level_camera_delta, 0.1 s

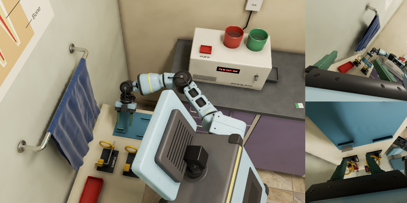R -186 1349 791, -12 74 -66, 98 0 -18, 57. L -297 1088 86, -33 7 94, 90 -29 33, 110. Base. Camera 1426, -2 82 57, 100 2 0

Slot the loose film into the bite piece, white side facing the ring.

R480510516502501500500 L500500500 B500500500
